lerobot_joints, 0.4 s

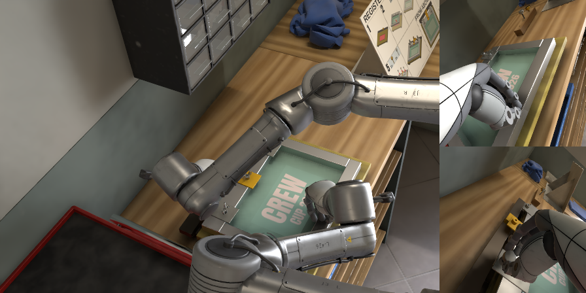R joints 94 11 -95 59 88 -106 155, 713 -16 903, 1 0 -100, -1 -100 0, 17, tips 16 34 134, 25 67 135, 6 66 135, -11 47 61. L joints 92 32 -107 135 27 -64 102, 435 -84 878, 1 -1 -100, -75 67 -1, 0, tips 18 -46 132, 24 -57 134, 7 -58 134, -11 -61 131. Torso joints 671. Base. Camera 222 631 1926, 38 -57 -73, -89 -45 -11
{"right_j1.pos": 94.3, "right_j2.pos": 11.2, "right_j3.pos": -94.6, "right_j4.pos": 59.4, "right_j5.pos": 87.8, "right_j6.pos": -105.5, "right_j7.pos": 155.1, "right_grip.pos": 16, "right_thumb_x.pos": 15.8, "right_thumb_y.pos": 33.6, "right_thumb_z.pos": 133.8, "right_index_x.pos": 25.4, "right_index_y.pos": 66.7, "right_index_z.pos": 134.9, "right_middle_x.pos": 6.4, "right_middle_y.pos": 66.2, "right_middle_z.pos": 134.6, "right_ring_x.pos": -10.8, "right_ring_y.pos": 46.5, "right_ring_z.pos": 60.5, "left_j1.pos": 92.2, "left_j2.pos": 32.5, "left_j3.pos": -107.5, "left_j4.pos": 134.9, "left_j5.pos": 27.0, "left_j6.pos": -63.6, "left_j7.pos": 102.4, "left_grip.pos": 0, "left_thumb_x.pos": 18.0, "left_thumb_y.pos": -46.2, "left_thumb_z.pos": 132.3, "left_index_x.pos": 24.2, "left_index_y.pos": -56.8, "left_index_z.pos": 133.8, "left_middle_x.pos": 6.6, "left_middle_y.pos": -57.8, "left_middle_z.pos": 133.8, "left_ring_x.pos": -11.3, "left_ring_y.pos": -61.5, "left_ring_z.pos": 131.3, "t1.pos": 671.0, "forward.pos": 0.0, "left.pos": 0.0, "turn_left.pos": 0.0}

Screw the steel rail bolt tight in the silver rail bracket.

{"right_j1.pos": 93.4, "right_j2.pos": 5.8, "right_j3.pos": -94.1, "right_j4.pos": 46.8, "right_j5.pos": 91.5, "right_j6.pos": -108.9, "right_j7.pos": 158.0, "right_grip.pos": 2, "right_thumb_x.pos": 15.9, "right_thumb_y.pos": 46.5, "right_thumb_z.pos": 129.7, "right_index_x.pos": 24.5, "right_index_y.pos": 61.7, "right_index_z.pos": 133.0, "right_middle_x.pos": 6.3, "right_middle_y.pos": 60.3, "right_middle_z.pos": 132.2, "right_ring_x.pos": -10.8, "right_ring_y.pos": 46.0, "right_ring_z.pos": 60.5, "left_j1.pos": 90.5, "left_j2.pos": 31.7, "left_j3.pos": -108.6, "left_j4.pos": 133.7, "left_j5.pos": 25.5, "left_j6.pos": -63.6, "left_j7.pos": 102.4, "left_grip.pos": 0, "left_thumb_x.pos": 17.0, "left_thumb_y.pos": -45.2, "left_thumb_z.pos": 132.8, "left_index_x.pos": 24.2, "left_index_y.pos": -57.1, "left_index_z.pos": 134.9, "left_middle_x.pos": 6.5, "left_middle_y.pos": -59.0, "left_middle_z.pos": 134.5, "left_ring_x.pos": -11.3, "left_ring_y.pos": -62.2, "left_ring_z.pos": 131.3, "t1.pos": 677.5, "forward.pos": 0.0, "left.pos": 0.1, "turn_left.pos": 0.0}
